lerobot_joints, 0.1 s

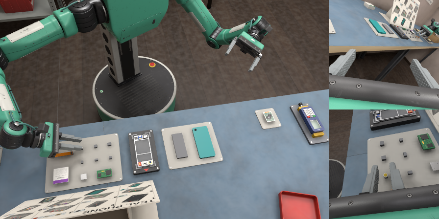R joints 93 89 -93 85 -36 71 -78, 544 -543 868, 36 74 -57, 90 -44 0, 22. L joints 32 22 0 108 -92 79 -15, 615 175 914, 36 -92 -19, -85 -40 34, 110. Torso joints 432. Base. Camera 1087 -582 1755, -45 35 -82, 60 80 2
{"right_j1.pos": 92.6, "right_j2.pos": 88.9, "right_j3.pos": -93.2, "right_j4.pos": 84.9, "right_j5.pos": -36.4, "right_j6.pos": 71.3, "right_j7.pos": -77.7, "right_grip.pos": 20, "left_j1.pos": 32.0, "left_j2.pos": 22.4, "left_j3.pos": 0.2, "left_j4.pos": 108.2, "left_j5.pos": -92.1, "left_j6.pos": 78.6, "left_j7.pos": -15.3, "left_grip.pos": 100, "t1.pos": 432.3, "forward.pos": 0.0, "left.pos": 0.0, "turn_left.pos": 0.0}

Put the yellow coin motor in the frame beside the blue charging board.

{"right_j1.pos": 92.4, "right_j2.pos": 88.9, "right_j3.pos": -93.3, "right_j4.pos": 85.0, "right_j5.pos": -36.3, "right_j6.pos": 71.0, "right_j7.pos": -78.0, "right_grip.pos": 20, "left_j1.pos": 32.0, "left_j2.pos": 22.4, "left_j3.pos": 0.2, "left_j4.pos": 108.2, "left_j5.pos": -92.1, "left_j6.pos": 78.6, "left_j7.pos": -15.3, "left_grip.pos": 100, "t1.pos": 432.2, "forward.pos": 0.0, "left.pos": 0.1, "turn_left.pos": 0.0}
